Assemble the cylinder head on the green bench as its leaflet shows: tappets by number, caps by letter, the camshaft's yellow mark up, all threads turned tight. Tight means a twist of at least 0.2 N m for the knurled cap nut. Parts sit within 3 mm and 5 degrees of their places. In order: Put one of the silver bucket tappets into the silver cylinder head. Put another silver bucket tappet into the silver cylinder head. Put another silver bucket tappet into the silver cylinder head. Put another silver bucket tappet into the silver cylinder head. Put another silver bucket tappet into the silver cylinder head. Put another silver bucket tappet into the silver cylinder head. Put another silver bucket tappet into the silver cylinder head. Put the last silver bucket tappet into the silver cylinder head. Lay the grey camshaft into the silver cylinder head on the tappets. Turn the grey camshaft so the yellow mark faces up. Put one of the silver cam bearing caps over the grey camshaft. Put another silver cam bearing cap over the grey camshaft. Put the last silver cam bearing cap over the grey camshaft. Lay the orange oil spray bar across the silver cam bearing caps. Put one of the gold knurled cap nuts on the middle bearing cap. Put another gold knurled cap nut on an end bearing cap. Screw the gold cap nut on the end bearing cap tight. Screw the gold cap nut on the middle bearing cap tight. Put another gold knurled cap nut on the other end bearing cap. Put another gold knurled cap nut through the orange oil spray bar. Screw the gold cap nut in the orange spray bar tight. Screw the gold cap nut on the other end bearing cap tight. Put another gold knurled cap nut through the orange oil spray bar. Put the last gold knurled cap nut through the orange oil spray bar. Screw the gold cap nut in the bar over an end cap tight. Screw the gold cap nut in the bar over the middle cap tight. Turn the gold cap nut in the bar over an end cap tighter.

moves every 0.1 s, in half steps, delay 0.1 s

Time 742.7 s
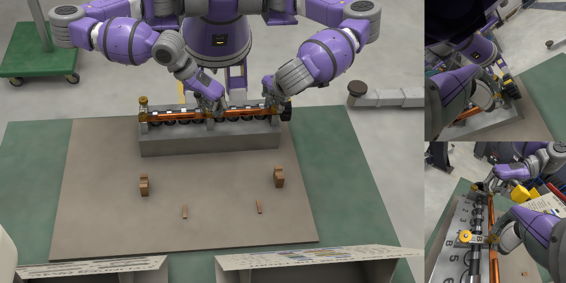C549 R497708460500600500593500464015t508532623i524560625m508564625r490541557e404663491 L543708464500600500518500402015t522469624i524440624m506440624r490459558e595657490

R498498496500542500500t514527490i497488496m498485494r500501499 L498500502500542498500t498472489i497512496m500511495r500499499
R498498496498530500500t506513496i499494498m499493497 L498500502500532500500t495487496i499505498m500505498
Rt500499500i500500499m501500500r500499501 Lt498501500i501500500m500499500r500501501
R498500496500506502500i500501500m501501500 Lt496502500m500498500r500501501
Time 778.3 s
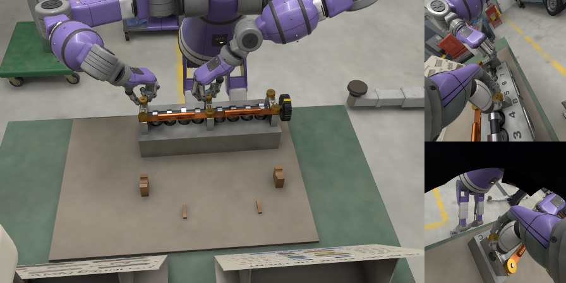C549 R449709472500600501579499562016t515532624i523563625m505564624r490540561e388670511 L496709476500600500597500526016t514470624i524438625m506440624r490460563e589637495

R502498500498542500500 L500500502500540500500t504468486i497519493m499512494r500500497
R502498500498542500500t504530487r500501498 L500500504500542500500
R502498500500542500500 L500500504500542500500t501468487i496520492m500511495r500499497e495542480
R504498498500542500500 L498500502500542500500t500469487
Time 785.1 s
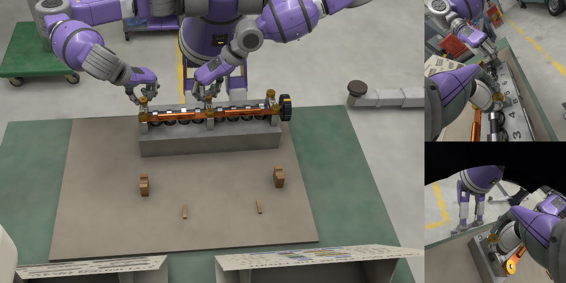C549 R449709472500600501576499565018t515530623i524564625m506564625r490540564e389669510 L496709476500600500596500530021t515473625i524436626m506438626r490460566e587634496

R500500500r500500497 Lt503468488i498515495m499511494r500500497
Rt503525491i498487496 Lt503472490i498512496m499509496
R500500500500510500500t502519493i498490497m500490496r500500497 L498498500498508500500t504471488i498514495m500509496r500500497
R500500500500526500500 L498498500498524500500t505468486i497516494m500511495r500500497
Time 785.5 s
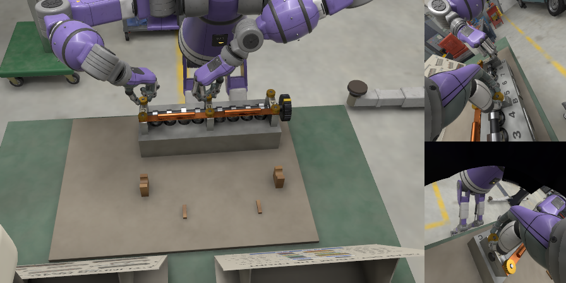C549 R449709472500600501577499564016t515532623i524563624m506563624r490540561e389669510 L496709476500600500596500529016t514470624i524437625m506440624r490460563e587634496

R500500500500536500500t502521492r500501497 L498500500500536500500t505467486i497517494
R500500500500540500500t503525490i498488496m500488495r500501497 L498500500502542500500r500500497
R500500500500540500500t505528489i498487496m500486494 L498500502502542500500i497518493
R500500500498542500500t507529488i498486495m499485493r500501498 L498500504500542500500i497519493r500499497e499548478
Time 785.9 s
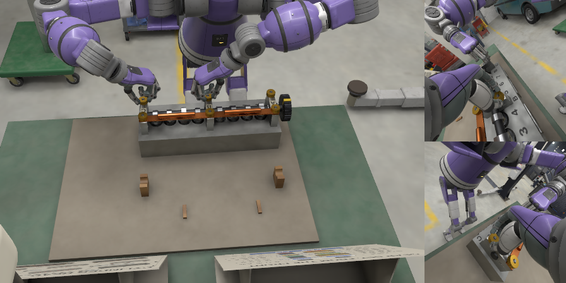C549 R449709472500600501590499543016t511532623i524562624m506564625r490541557e386670515 L496709475500600500600500505015t517469624i524436626m506441624r490460559e590643492

R502500500498542500500t509529488m499484493 L498500504500542500500
R502500498500542500500t511529488i497488496r500502499 L498500504500542500500t499468486m500508496r500499498
R500500498500540500500 L498500506502542500500e483534480
R500500498498540500500t513528489i497489496 L498500506502542500500t498471488i496519493m500506497r500499499
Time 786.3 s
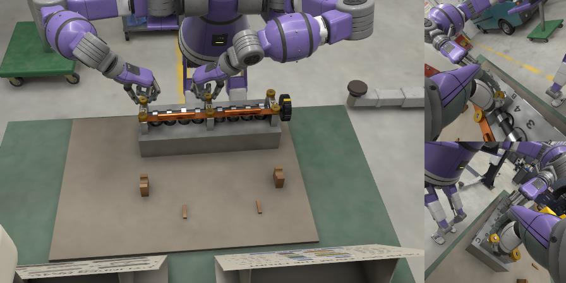C549 R449709473500600501599500516015t508532623i524561624m507564625r490543556e384671522 L496709475500600499597500477014t522468624i525435626m506443623r490459557e590652488

R500500500500532500500t506514496i499494498m499493497r500499500 L498498506502534500500t496486495i498510497m500503498
Rt500499500i501498499m500502500 L498498508500518500500t498501500i500501500m500499500r500500501
R500500502500506500500t500498500i500499499m500503500 Lt497502500i501500500m500498500r500501501
Rt501498500i500500499m500503500 Lt497502500i501499499m500497500
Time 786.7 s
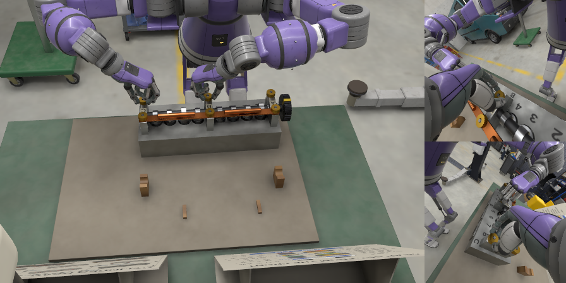C549 R449709472500600501600500499017t507531623i525563625m507564625r490543555e382672527 L495709475499600499592500461016t524470624i524434626m505443623r490458557e587657485

Rt501498500i499501500m500503500 L500500504t497502500i500498500m500497500
Rt501497500i500503500m500503500 Lt498502500i500497500m501497500
Rt501497500 Lt496505500i500497500m501492501r500501504
Ri500502500 Lt494504500i500499500m501490502r500501506
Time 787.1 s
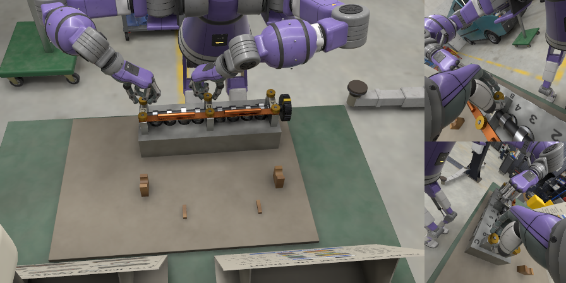C549 R449709472500600501600500498023t508528623i525565624m507568625r490542555e382672528 L495709476499600500592500460023t521473624i524432626m506438624r490459557e587657485

Rt503498501r500499504 Lt495502500r500501506
Rt505498501i499502500r500499505 Li499500500m500498501r500500505
R500500500500474500500i499502501m500500501r500500507 L500500500500476500500e510476512
R500500498500436500500t504499501r500499506 L500500500500436500500
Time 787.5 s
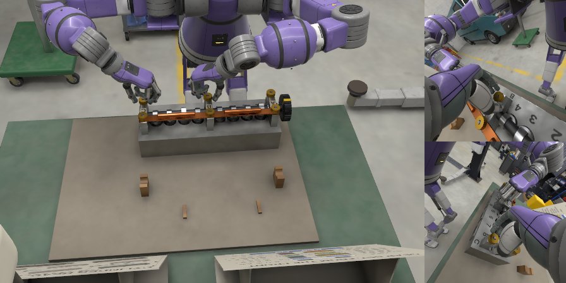C549 R449709472500600500600500500027t512525624i524567624m507569625r490541560e382672528 L495709476499600500592500461030t516476624i524431626m506430625r490460565e587657485

R500500498500416500500i500501501r500499505 L502500500500416500500t499500500
R502500498500416500500 L502500502500416502500e503404546
R500500498500426500500e528488435 L502498504500426502500
R500500500500450500500 L500496504500450500500
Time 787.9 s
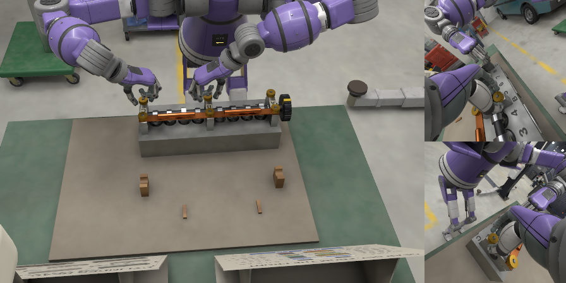C549 R449709472501600500585499553029t514524624i524569626m507569626r490541565e386671515 L496709476500600499599500515030t515476624i523431626m506431625r490460566e590642492

R500498500
hold
Rt501502500i500497500m500497500 Lt500498500i500503500m500503500
Rt501508500i500494500m500494500 Lt500492500i500506500m500505500
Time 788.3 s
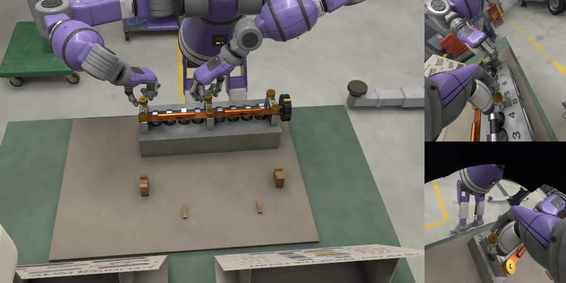C549 R449709472501600500576499565029t514525624i524568626m507569626r490541565e389669510 L496709476500600500595500530030t515476624i523431626m506431625r490460566e586632497

Rt500505500i500494500 Lt500490500i500506500m500505500
Rt500505500i500494500m500494500 Lt500496500i500506500m500505500
Rt500504499i499496499m499497499 Lt500502500i500501500m500505500
Rt502518494i498491497m499492496r500500498 Lt501493498i500504499m500503499
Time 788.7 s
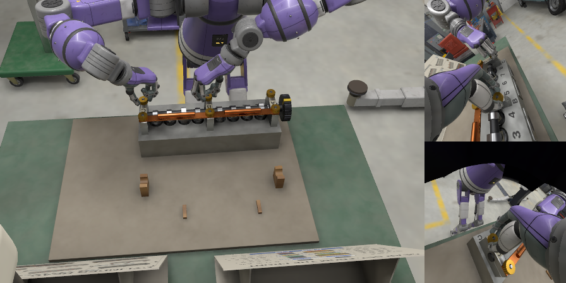C549 R449709472500600500576499565020t515529625i524563626m507564626r490541565e389669510 L496709476500600500595500530020t515472625i524436626m506437626r490460566e587632497

Rt503529488i497486494m499487493r500500497 Lt502479493i499510496m500507496r500500498
Rt504532486i497483493m499484492 Lt503472490i498512495m500509495r500500497
Rt503532486i497482493r500500497
Rr500500497 Li498512496r500500497
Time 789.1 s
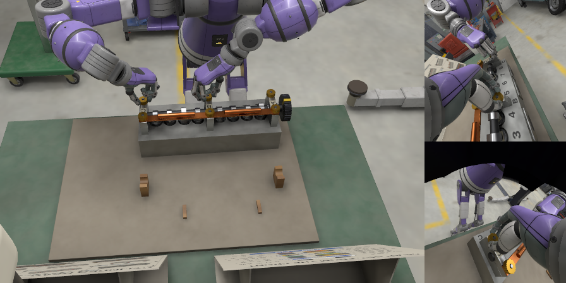C549 R449709472500600500576499565016t515531624i524563625m505562625r490541563e389669510 L496709476500600500595500530017t515470624i524437625m506438625r490460563e586632496

Lt503471489i498514495m499510495r500500497
Rr500501497 Lt503468487i498515495m499512494
Lt504466485i497517494m499513494r500500497
L498500500500502502500
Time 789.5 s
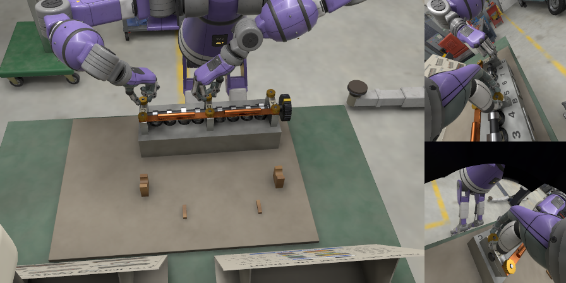C549 R449709472500600500576499565016t515532624i524563625m505562625r490541559e389669510 L496709476500600500595500530017t515470624i525437625m506439624r490460560e587632497

R500500500500514500500r500501498 L498500500500514502500r500499497
R500500500500530500500 L498500500500530500500
R500500500500538500500 L498500500500538500500
R500500500500540500500 L498500500500540500500t504467486r500499499
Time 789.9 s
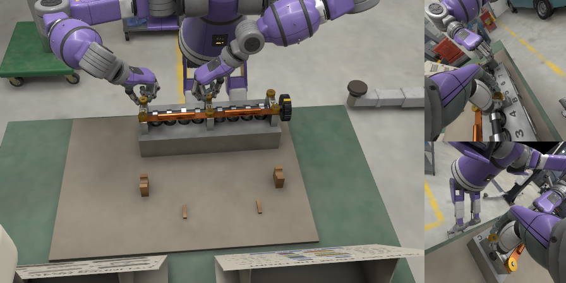C549 R449709472500600501584499554016t513532624i524562625m505563625r490542557e388670512 L496709476500600499599500517016t515469624i524437625m505440624r490459557e589637495

R500500498500542500500 L498500502500542500500e505548478
R500500498500542500500 L498500502500542500500
R502500498498542500500t510531487i497484494m500483493r500501499 L498500502502542500500t500468486i496519493m501509496r499499499
R502498498498542500500 L498500502502542500500
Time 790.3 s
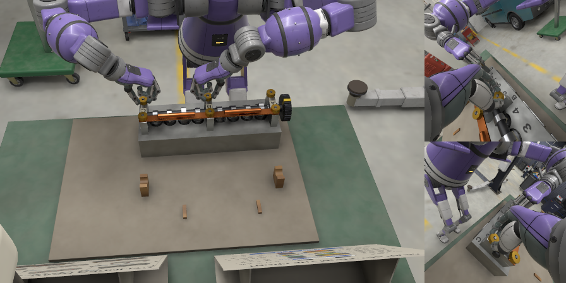C549 R449709472500600501596500529015t509533623i524561625m505563625r490542557e385671519 L496709476500600499599500490015t520469624i524436626m504442624r490458556e590647490

R500498498500542500500 L498500504500544500500t496469486
R500498498500540498500t514529488 L498500506500540500500
R500500498498528500500t515528488i496485494m500485493 L498500506502528500500t493470487i498521492m501506497
R500498500498512500500t516527489m500487494 Lt491471488m501505497
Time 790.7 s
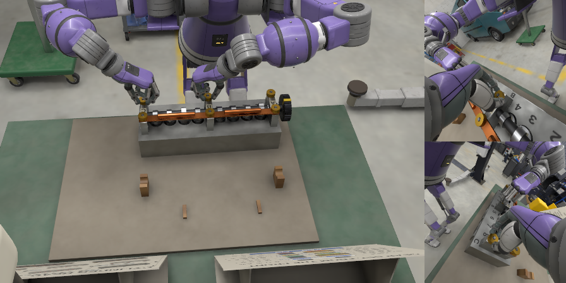C549 R449709472501600501600499501013t507533623i525561625m505561625r490543556e382672526 L496709475499600499593500463014t523468624i523434626m505444624r489457555e588655486

R500498502t516525490m500488495
Rt516525490m500489495 Lt489471487m501504497
Rt513520493i497487495m500492496 Lt493476491i498517494m501503498
Rt505508498i499495499m500497499 Lt496491497i499507498m500501499
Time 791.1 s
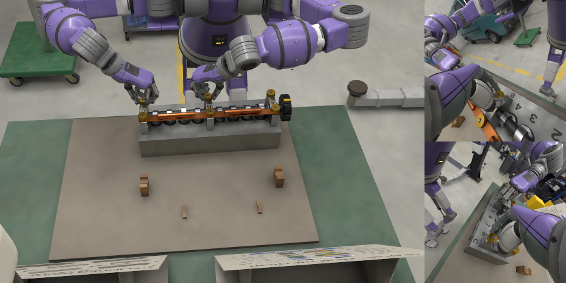C549 R449709472501600500600499499014t509533623i525562625m506561625r490543556e382672527 L496709475499600500592501461014t523468624i524435626m505443623r489457555e587657485

Rt499500500i500501500m500501500 L498498508t500501500i500499500m500499500
Rt500499500m500501500 Lt500501500e496494500
Rt501499500i500502500m500501500 Lt499501500i500498500m500498500
R498500502t501498500i500502500m500502500 Lt500501500i500497500m500498500
Rt502495500i500505500m500504500r500499501 Lt499504500i500495500m500494500r500500501
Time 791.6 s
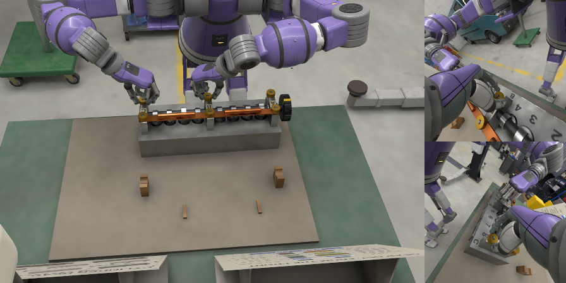C549 R449709472501600500600499499018t507530623i525564626m506563625r490543556e382672527 L495709476499600500592500460019t523471624i524433626m505441624r489457555e587656485

Rt505492501i499506500m500507500r500498505 Lt495506500m501490501r500501505
Rt506495501i499504500m501507500r500497506 Lt493505500i500499500m501489501r500501506
Rm501503500r500498507 Lt494502500m501494501r501501505
Rt503500500i499500500r500499505 Lm501499501r501501505
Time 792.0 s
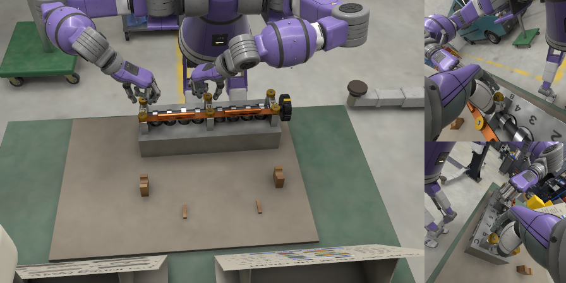C549 R449709472501600500600499498031t512524624i525570626m506570625r490541560e382672528 L495709476500600500592500460031t519476624i524429626m505431625r489458560e586656485

Rr500500504 Lt498499500r500501504
Lr500501504
hold
R500498500 L500498500t500502500i500499500m500498500
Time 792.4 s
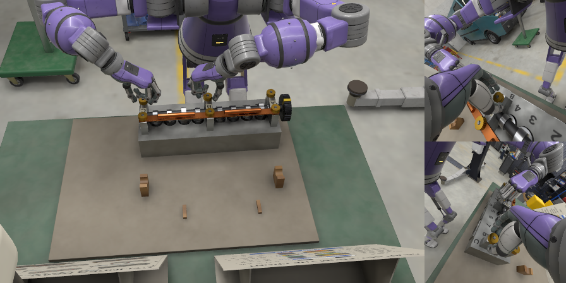C549 R449709472501600500600499498031t515524624i524570626m507570625r490540566e382672528 L495709476500600500592500460031t515476624i524430626m506430626r490459566e586656485

R500482498 L502480500t500507500i500493500m500493500
R502466496500504500500 L504462500498496498500t500513500i500488500m500487500
R506464484500514500500 L516462500498484496500t500516500i500484500m500484500
R507472470500526500500 L526476499498470496500t500518500i500483500m500483500e527462527
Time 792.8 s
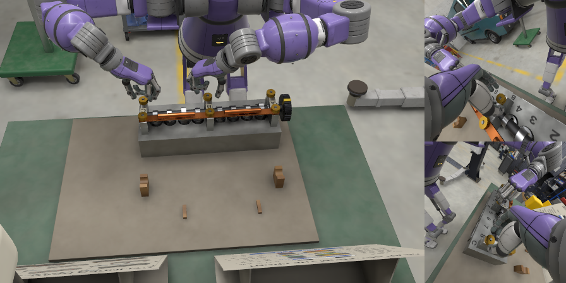C549 R449705471501600500600499496031t515524624i524570626m507570625r490540566e382671527 L496704476500600499593499462050t515485625i524421626m506420626r490460566e587654486

R509480460500532500500 L534488497498464494500t500518500i500482500m500483500
R509486458500536500500 L536490497498462492500t500514500m500485500
R509490458500536500500 L534492497500462492500t500509499i500492499m500491499
R509490456500536500500 L534494497500462492500
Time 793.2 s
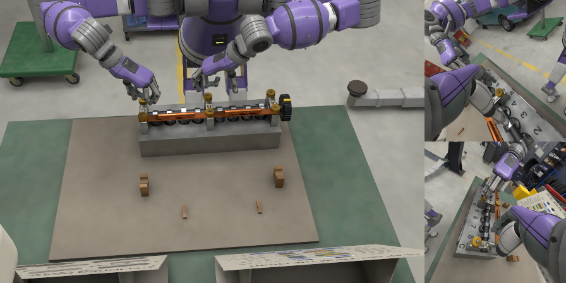C549 R451701463501600500596500473031t515524624i524570626m507570625r490540566e383670524 L503701476505600499599494487091t515506625i524400626m506400626r490460566e593647492

R511490458500536500500 L534494497500462494500e523466535
R511492458498536500500 L536494497500462494500t500501500e521464537
R511492458498536500500e507486482 L536494497502462492500
R509490458498536500500 L536496497502462492500e517480528
